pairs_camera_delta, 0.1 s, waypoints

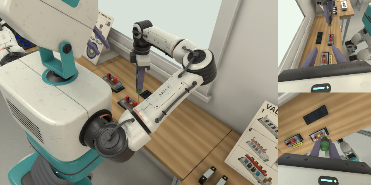R 1 -39 1029, -5 75 66, 17 66 -73, 29. L -179 -212 1136, 62 77 14, -58 57 -58, 60. Base. Camera 844, 6 -75 -66

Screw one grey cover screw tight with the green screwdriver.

R: position x=+0 y=-2 z=-1 rotation rx=+2.9 ry=-39.9 rz=-35.5 grip=-29 | L: position x=+0 y=+0 z=+0 rotation rx=+0.1 ry=+0.1 rz=+0.0 | base forward=+0 left=+0 turn_left=+0.0
